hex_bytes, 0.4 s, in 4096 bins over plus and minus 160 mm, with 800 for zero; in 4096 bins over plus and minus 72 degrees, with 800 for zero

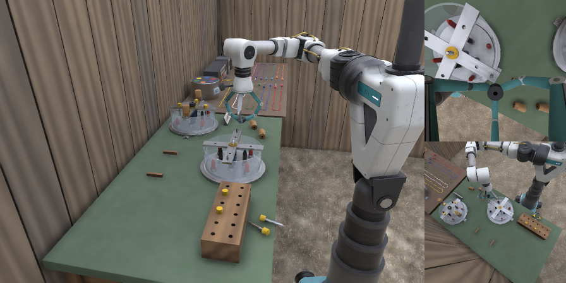R 103 507 1125, -1 100 0, 21 0 98, 26, tips 0 -18 166, 17 10 166, -17 9 167. Base. Camera 625, -1 45 89, 100 2 0

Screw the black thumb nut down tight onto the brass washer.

84B61E7D67FF7FD632F04800800800800800800800800800800800800
